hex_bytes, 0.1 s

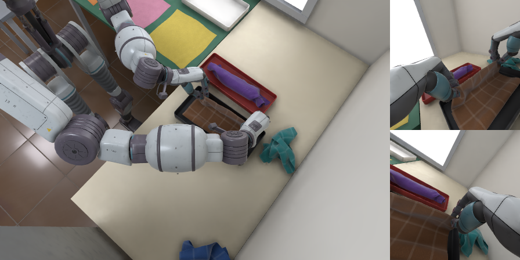R 223 953 353, 17 97 16, 72 -23 66, 0, tips 22 51 151, 30 69 154, 6 67 152. L 35 957 502, 42 89 -18, -81 28 -51, 0, tips 22 -48 154, 32 -64 155, 6 -60 154. Base. Camera 1047, 0 94 34, 100 0 0

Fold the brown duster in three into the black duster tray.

7FB7C981C7F180B7F3FFF8008008008008008008008008008048348188097EF7F5FFF800800800800800800800800800800800800
